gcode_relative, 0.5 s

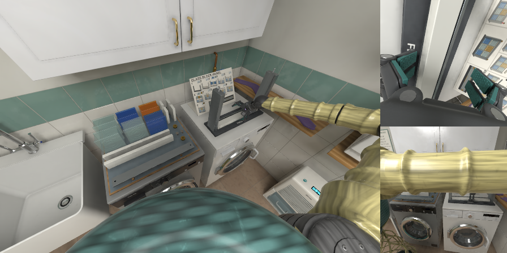R 808 -482 927, 53 21 -82, 76 30 57, 112. Base. Head -8 48. Camera 128 -12 1592, 66 -9 -75, -14 -99 0

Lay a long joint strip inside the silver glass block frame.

G91 G1 X11.9 Y4.5 Z0.3
